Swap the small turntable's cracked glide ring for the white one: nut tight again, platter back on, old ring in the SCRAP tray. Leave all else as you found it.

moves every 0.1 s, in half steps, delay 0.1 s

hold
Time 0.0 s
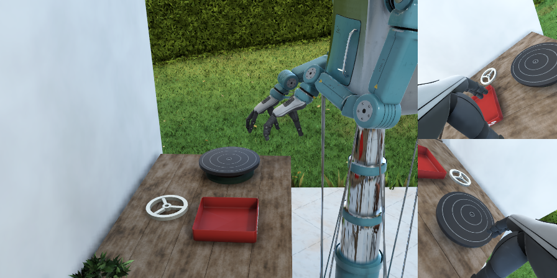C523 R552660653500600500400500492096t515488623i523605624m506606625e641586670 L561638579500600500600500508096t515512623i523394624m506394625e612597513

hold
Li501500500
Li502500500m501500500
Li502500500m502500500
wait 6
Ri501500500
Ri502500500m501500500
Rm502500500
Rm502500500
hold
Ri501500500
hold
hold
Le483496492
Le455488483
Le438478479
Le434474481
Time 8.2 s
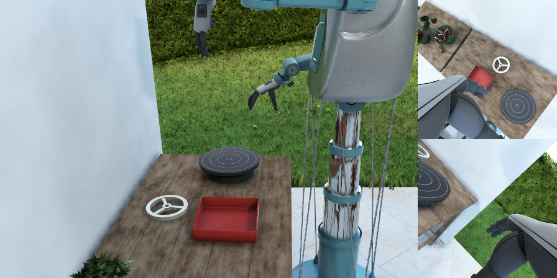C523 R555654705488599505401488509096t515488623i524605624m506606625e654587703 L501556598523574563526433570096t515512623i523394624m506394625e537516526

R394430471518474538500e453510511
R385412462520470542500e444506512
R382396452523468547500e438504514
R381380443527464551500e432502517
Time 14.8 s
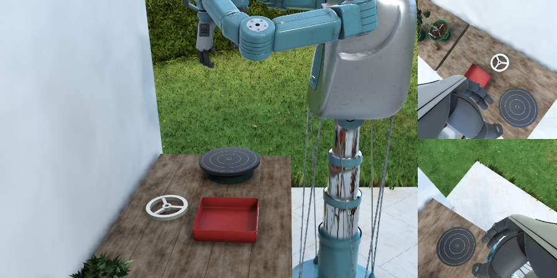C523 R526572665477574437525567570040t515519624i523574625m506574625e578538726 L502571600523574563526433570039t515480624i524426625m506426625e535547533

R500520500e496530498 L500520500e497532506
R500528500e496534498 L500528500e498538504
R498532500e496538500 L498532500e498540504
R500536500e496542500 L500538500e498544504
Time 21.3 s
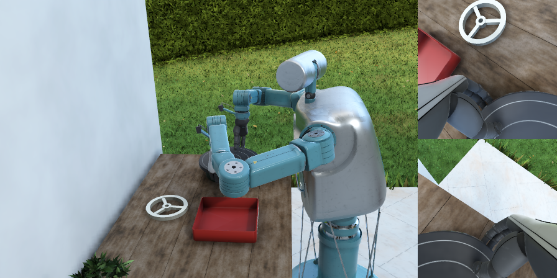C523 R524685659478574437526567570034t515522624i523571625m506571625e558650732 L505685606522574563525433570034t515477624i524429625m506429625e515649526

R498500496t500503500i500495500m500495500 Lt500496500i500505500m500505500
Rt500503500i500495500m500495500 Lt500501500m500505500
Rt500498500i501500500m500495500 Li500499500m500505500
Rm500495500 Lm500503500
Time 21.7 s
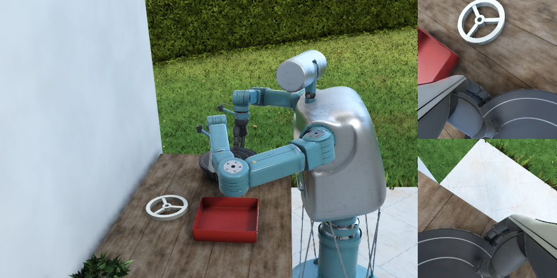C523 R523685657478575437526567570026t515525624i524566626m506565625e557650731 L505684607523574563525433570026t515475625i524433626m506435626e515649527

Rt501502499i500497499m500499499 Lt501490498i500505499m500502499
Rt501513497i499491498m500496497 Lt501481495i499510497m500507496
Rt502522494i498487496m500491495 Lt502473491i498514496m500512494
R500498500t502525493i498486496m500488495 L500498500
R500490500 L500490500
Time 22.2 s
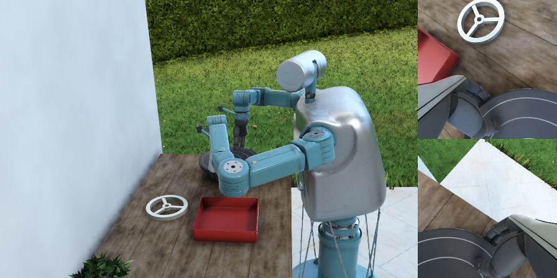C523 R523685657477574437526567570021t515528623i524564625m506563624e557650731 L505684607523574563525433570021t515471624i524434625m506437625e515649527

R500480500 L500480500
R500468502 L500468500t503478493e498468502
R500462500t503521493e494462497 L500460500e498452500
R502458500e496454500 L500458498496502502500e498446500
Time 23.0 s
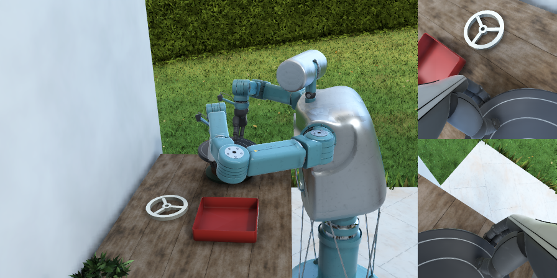C523 R523673657477574437525567569020t515529624i524564625m507563625e556641730 L505673607523574563526433569020t515470624i523434625m507437625e515638527

Lm499513494
L500498500
hold
R498498502 L498498500
R487498507504498498500 L492498503496498502500
R472498515504496498500 L479498510496496502500
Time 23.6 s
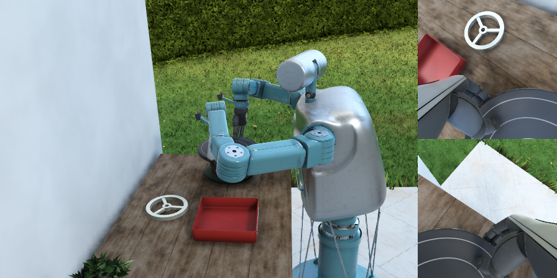C523 R523672657477574437526567570020t515529624i524564625m507563625e556640730 L505672608523574563526433569020t515470624i523434625m507437625e515637527

R449500525504494498500e500492502 L460498520496494502500
R428500535502492498500e500482500 L443500528496492502500
R411498541502490500500e494486495 L432500533498490502500
R405498544504490500500e485494486 L428498537498488502500
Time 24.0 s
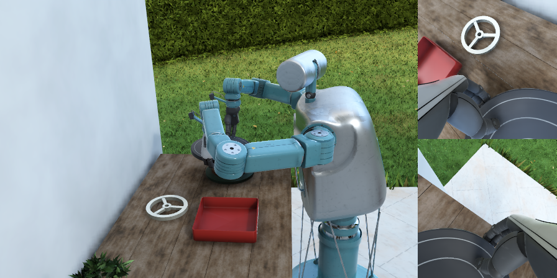C523 R513672662481574436523567571020t515529624i524564625m507563625e556639730 L497672612521575563523433571020t515470624i523434625m507437625e513636533

R403500544504488500500e476498477 L426498537498488502500
R403498544504488500500e473496471 L426498539498488502500
R403498544504490500500e469494465 L426500539496488502500
R403498542504490500500e465490454 L426498539496488502500
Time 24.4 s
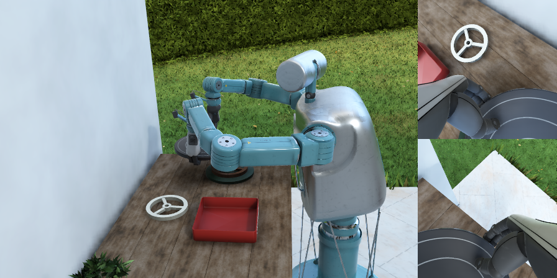C523 R493672672487574434517567572020t515529624i524564625m507563625e551638726 L481672620516574565517433572020t515470624i523434625m507437625e510635544

R401500542504490500500t504521493m498488494e460486444 L426498539498488502500
R405502540504490502500e455484433 L428504537498488502500
R418518536504490502500e461492432 L438520532498490502500
R439534528e468500440 L453532525498492504500
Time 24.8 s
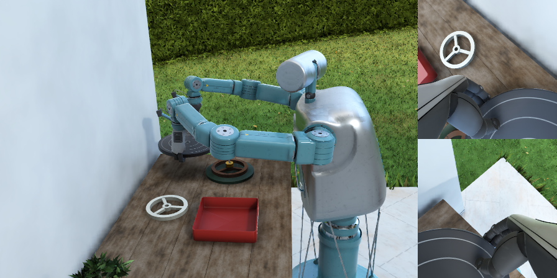C523 R475672680491574433512567573020t515529624i524564625m506563625e542636714 L467672627511574566511433573020t515470624i523434625m507437625e510633562

R464546514506498501500 L472546513
R485552507506498501500 L487554505
R496554502 L496554500496498502500
R500550502 L502550500
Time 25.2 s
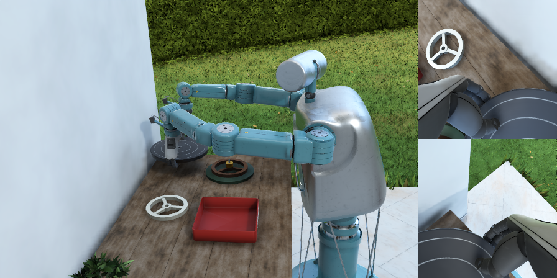C523 R464682685494574433508567574020t515529624i524564625m506563625e537638706 L458682632507574567508433574020t515470624i523434625m507437625e511637570

R502540500 L502538500
R500528500 L500528498
R500518500 L500520498
R500516500500500500500t503514496i499491498m500492497 L502516498500500500500t502485496i499508498m499509496
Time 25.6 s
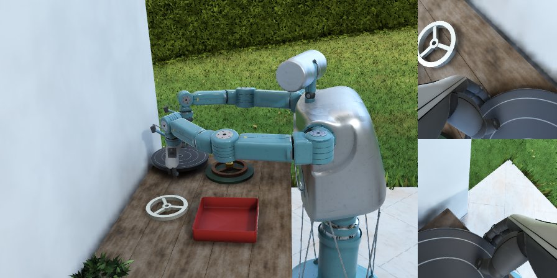C523 R464691685494574433508567574020t515529624i524564625m506563625e538643707 L458691632507575566508433574020t515470624i523434625m507437625e511642570

Rt501503499i500498499m500498499 Lt501496499i500502499m500502499
Rt500499500i500501500m500501500 L502502500t500501500i500499500m500499500
Ri500502500m500502500 Lt499501500i500499500m500498500
Rt500499500i500502500m500503500 L500502500498500500500t499501500i500499500m500498500
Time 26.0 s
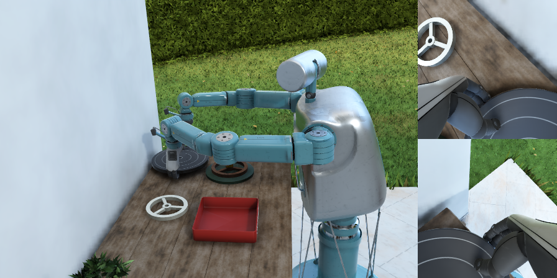C523 R464693685494574433508568573023t515527624i524565625m506563625e538644707 L458692632507574567508432573022t515472624i524433625m507436625e511643569

R500502498t500499500i500503500m500503500 Lt499502500i500498500m500497500
Rt500494500i500507500m500508500 Lt500507500i500493500m500492500
Rt500493500m500508500 Lt500508500i500492500
Rt500492500 Lt500508500i500496500
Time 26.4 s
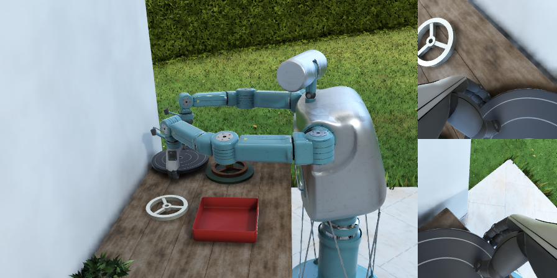C523 R464693685494574433508567574029t515525624i524569625m506568625e538644707 L458693632507574567508433574029t515475624i524430625m507432626e511643569

Rt500496501 Lt500503500i500501500m500496500
Rt500500501i499500500 Lt500500501
Rt500502500 Lm500496500
hold
Lt500499500m500495501
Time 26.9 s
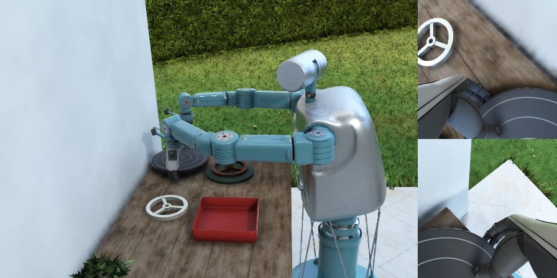C523 R464693685494574433508567574039t515519624i524573625m506573625e538644707 L459693632507574566508433574038t515481625i524427625m507429625e511643570

Rt500501500
R500500504 L498500496m500495501
R501500512 L497502488m500495501
R502496522 L498498478m500495501
R503486530 L497490468
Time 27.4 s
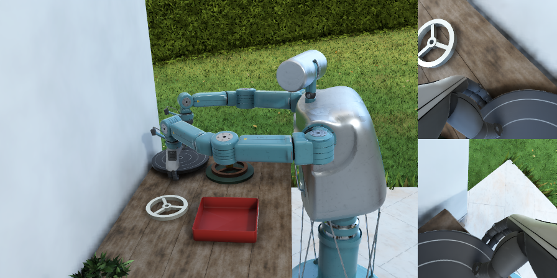C523 R464693686494574433508567574038t515520624i523573625m506573625e538644707 L458692631507574566508433574038t515480625i524427625m506427625e510643569

R503468532 L496472465
R503442526500502500500 L497444474m500501500e499466476
R507424511502510500500 L498424480498508500500t500504500i500495501m500498500
R524428484508532499500 L501424474494530501500t500510500i500490501m500493500
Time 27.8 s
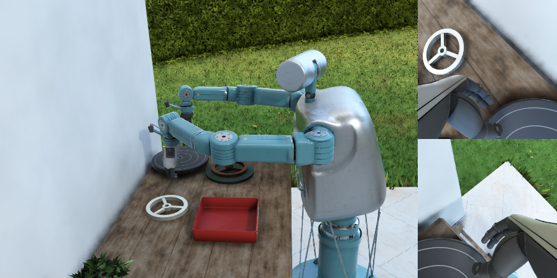C523 R465686692494574433508567574038t515520624i523573625m506574625e539640709 L458686625507574567508433574040t515480625i524427625m506423626e509640562

R540448464515554495500 L502442466492552501500t500515500i500485500m500487500
R550472449519570494500 L502466460490568503500t500517500i500483500m500484500
R553490439519578490500e504482502 L502486460487576507500t500516499i500484499m500485499
R551500433517580488500e497462486 L502494458487578509500
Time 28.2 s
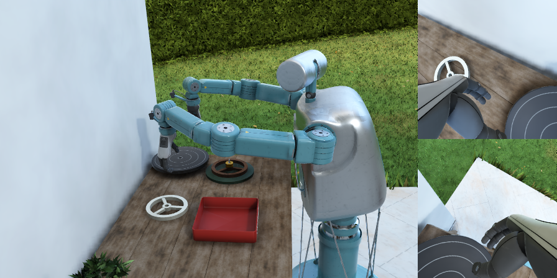C523 R471675686474580446535560572038t515520624i523573625m506574625e542635714 L459674618527578557533437571067t515494625i524412626m507411626e510633562

R551502433514580485500e487450469 L504494460489580511500t500506500
R551500433512582481500e486456458 L506494460491580511500m500498500
R549500435510582481500e481468452 L508496461493580511500
R547502435506580479500e483480454 L508496461495580514500
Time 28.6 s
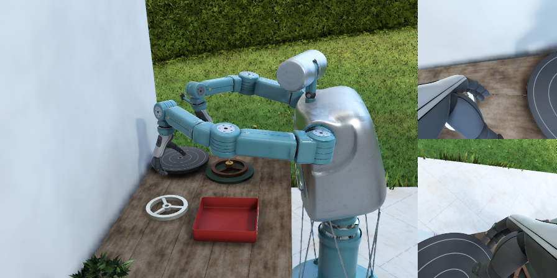C523 R481675673459588476576547544038t515520624i523573625m506574625e541627709 L460673608545585528572447544088t515505624i524402625m507402625e510631557

R547502435504580478500e484496460 L510496461497580514500
R547500435500580478500e485504468 L510494459499580514500
R545500436498580478500 L512494459501580514500
R545502438494582479500 L512494459503580514500
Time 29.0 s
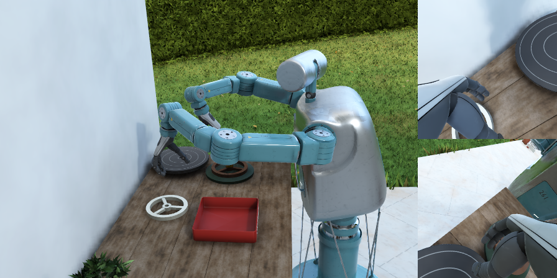C523 R493675659469595504594532487038t515520624i523573625m506574625e537624701 L462672597543590495590457490088t515505625i524402625m507401625e511631545

R544502440492582481500 L513494457505580513500e515506437
R544502442490580481500 L513496457507580511500e521508436
R544500442486580482500e512514535 L513496457509580511500
R544500442483580486500e519514548 L515496455511580509500
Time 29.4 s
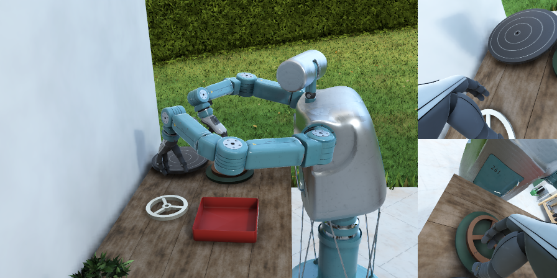C523 R502676647487598512574517435038t515520624i523573625m506574625e537626702 L464671588525594479572467439088t515505625i524402625m507401625e514633531

R544502446483578488500 L515494453511580507500
R539502454483570492500 L513496453513580507500
R532500461484556494500 L511496453514580505500
R521500474488538497500 L511496451514580501500
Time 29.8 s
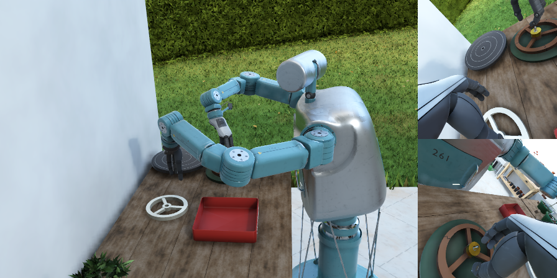C523 R512676635499600504531504405038t515520624i523573625m506574625e542627712 L466670578506597479528478406088t515505625i524402625m507401625e518637520

R512500485494522497500 L511496451514580499500
R505500494496510500500 L509496453514580499500
L509496453512580497500e488492521
L509496453511580493500
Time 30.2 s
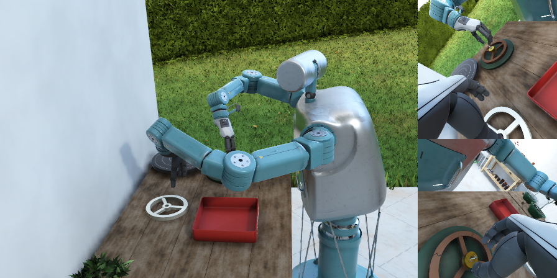C523 R514676632501600500517500401038t515520624i523573625m506574625e544627716 L468669569497599487478487403088t515505625i524402625m507401625e518640519

R500500500500500500500 L509496455511576493500e482482538
L507498467509560493500e486474535
L504498476505546494500e493456529
L502498480502536496500e495446528
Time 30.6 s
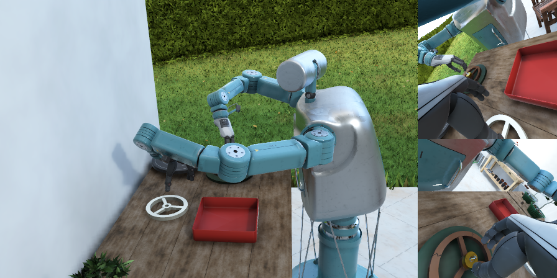C523 R514676632501600500516500401038t515520624i523573625m506574625e545627716 L470669560498600498429498430088t515505625i524402625m507401625e515636526

L502498484502528496500e497454526
L501498488500518498500e498466520
L501500492500508500500e499482508
hold
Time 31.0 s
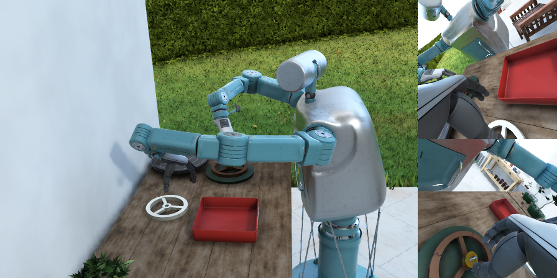C523 R514676632501600500517500401038t515520624i523573625m506574625e544627716 L470668557500600500417500444088t515505625i524402625m507401625e514627531

L500500500
hold
R498504500
R500512500
R500524500500500502500
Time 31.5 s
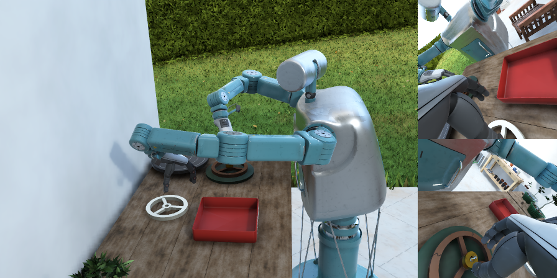C523 R514676632501600500516500401038t515520624i523573625m506574625e544627716 L470668557500600500417500444088t515505625i524402625m507401625e515626531

R500538500
R500544502
R500540500
R500532500t500504500i500495500m501496500
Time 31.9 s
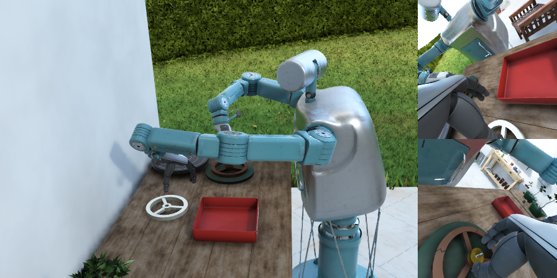C523 R514683632500600500517500401038t515520624i523573625m506574625e544630716 L470668557500600500417500444088t515505625i524402625m507401625e515626531

R500522500t500509500m501490500
R500514500t500506500i500495500m500495500
R500508500t500504500i500495500m500495500
Rt500499500i500499500m500499500
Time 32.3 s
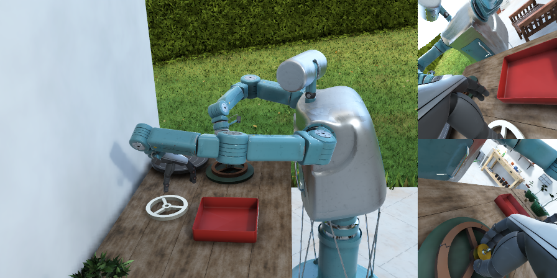C523 R514688632500600500516500401028t515526624i524569626m507568626e544632716 L470668557500600500417500444088t515505625i524402625m507401625e515626531

Rt501508498i500496499m500495498
Rt502518495i499492498m499491497
Rt503526491i499488496m499487495
hold
R500500500502496500500i498488496
R500500500502486500500t503525492
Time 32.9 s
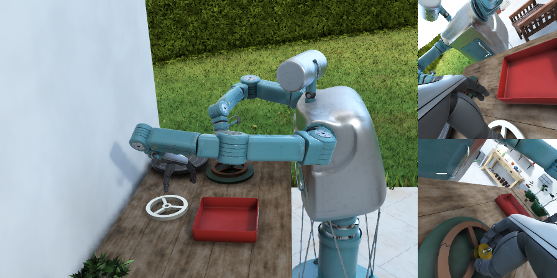C523 R514688632500600500517500401024t515528624i524567625m506566625e544633716 L470668557500600500417500444088t515505625i524402625m507401625e515626531

R500500500500474500500m500487495
R500500500500464500500t503523493i498488497m500488496
R500500500500456500500t501517495i499491498m500492497
R502500500500448500500t499519494i499489497m500491497
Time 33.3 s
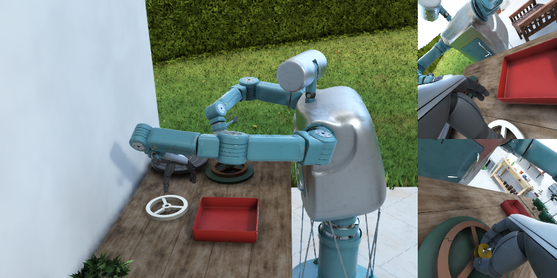C523 R514688632500600500533500406023t517528624i523567625m506565625e541635713 L470668557500600500417500444088t515505625i524402625m507401625e515626531

R502500502500438500500t497522493i499488497m500490496 L500500500
R504500502502426498500t495524492i498486496m500489496
R504500502502414498500t493523492
R504500502502400500500
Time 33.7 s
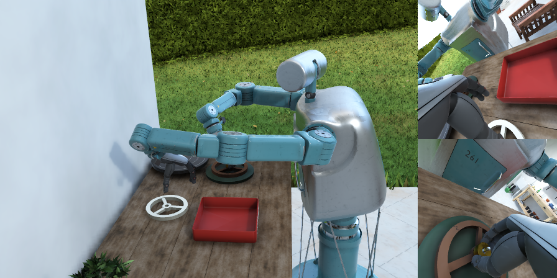C523 R513688632500600500570500428022t521529624i523568625m505564625e536637703 L470668557500600500417500444088t515505625i524402625m507401625e515626531

R502500502500392500500t494523492i499486496
R502502500502390500500e483482408
R500502500502390500500e491462413
R500500500502388500500t501524492i498489497m501487495
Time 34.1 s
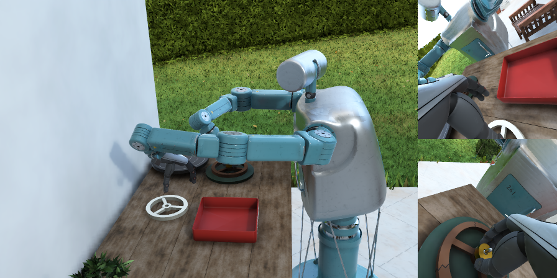C523 R514688632500600499600500495023t514528624i524566625m505566625e531637685 L470668557500600500417500444088t515505625i524402625m507401625e515626531

R500500500502388502500
R502500500500390502500e504470464
R502500502500390500500
R500502502502390500500
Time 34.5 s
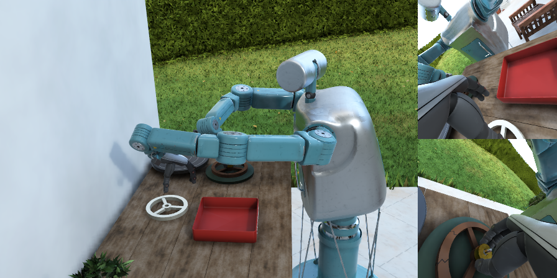C523 R514688632500600500573500569023t514527624i524565625m506566625e531631673 L470668557500600500417500444088t515505625i524402625m507401625e514626531

R500502502502388500500t502524492i498491497m500489495
R500500502500390500500
R500500502500390500500
R500500502498390502500t502525491i498490497e512454537
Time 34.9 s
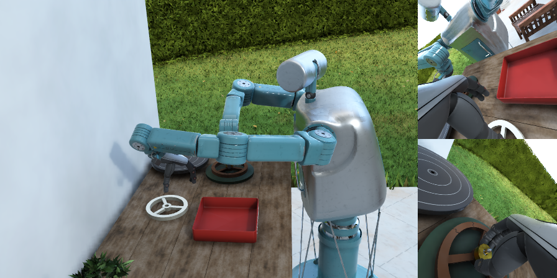C523 R514688632500600501500499600023t514527624i524565625m506565625e532625673 L470668557500600500417500444088t515505625i524402625m507401625e514626531

R500500502498390500500e524426545
R500500502500390500500
R500500502500390500500
R498500504500388500500
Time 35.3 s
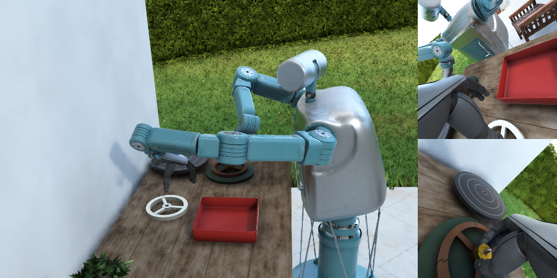C523 R514688632500600501428500570023t514527624i524565625m506565625e535614682 L470668557500600500417500444088t515505625i524402625m507401625e514626531

R498500504498388500500
R498500502498390500500
R498500502498396500500t500516496i499494498m500493498
R498500502500412500500t500503500i500499500m500499500
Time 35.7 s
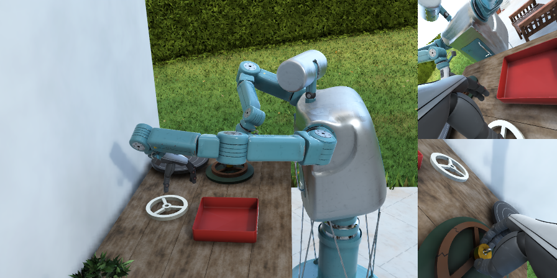C523 R514688632500600501400500506023t515527624i524565625m506565625e541614702 L470668557500600500417500444088t515505625i524402625m507401625e514626531

R498500502498436500500t500499500i500501500m500501500
R498500502498468500500t499499500i500501500m500502500
R500500500498496500500t499498500i500502500m500502500
R500500500498520500500t499498500i500502500m500503500
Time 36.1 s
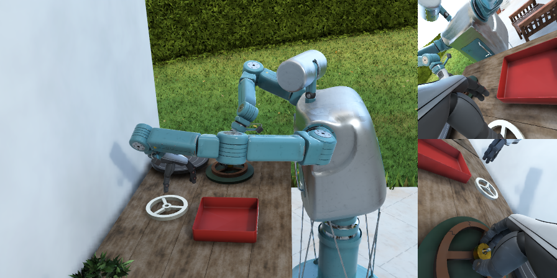C523 R514688632499600501413500451027t516525624i525567625m506566625e546616713 L470668557500600500417500444088t515505625i524402625m507401625e514626531

R500500500498544500500t499494500i499506500m500505500
R500500498500574498500t500496500m500505500e470488439
R500500498500598498500i499503500
R500500498500608502500m500502500
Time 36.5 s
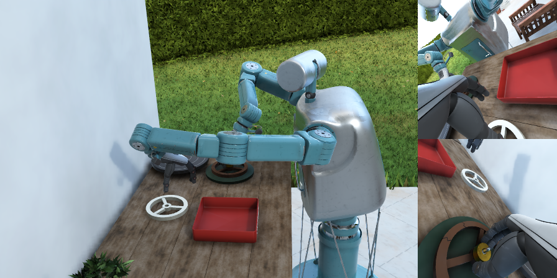C523 R514688633501600500402501480037t515520625i524573625m506571625e543616707 L470668557500600500417500444088t515505625i524402625m507401625e514626531

R500500500500610502500e468500400
R500500500500608500500
R500500500502608500500
R500502498502608500500e486514422
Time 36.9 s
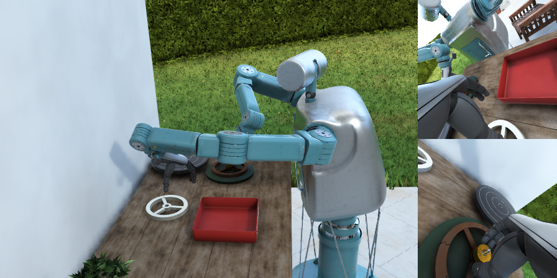C523 R514688632500600499412500547038t515520625i524573625m506573625e536616687 L470668557500600500417500444088t515505625i524402625m507401625e515626531

R500500498500608500500e484540442
R500498500500608500500
R500500502500608500500
R500500500502608502500
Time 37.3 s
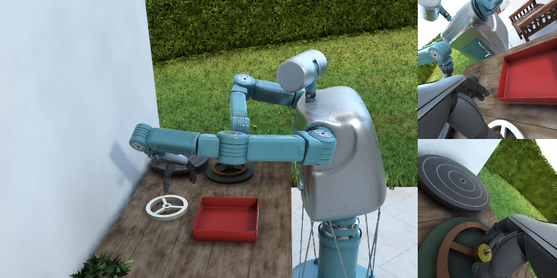C523 R514688632500600500472500596038t515520625i523573625m506573625e532623675 L470668557500600500417500444088t515505625i524402625m507401625e515626531

R500502500502608502500
R500502500500608500500
R498500502500608500500
R498500500500608502500
